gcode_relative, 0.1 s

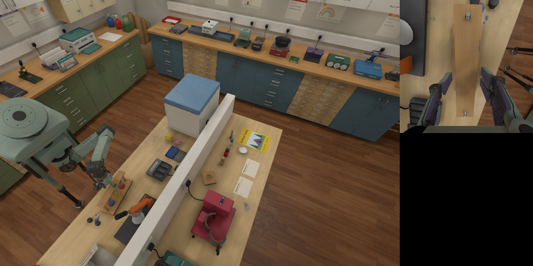R 638 10 160, 0 0 -100, -97 -23 0, 60. Base. Camera 1410 -208 1384, -30 56 -77, 88 48 1

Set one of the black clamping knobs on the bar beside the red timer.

G91 G1 X1.9 Y-12.9 Z12.4 A-0.1 B0.1 C3.6 S42.4
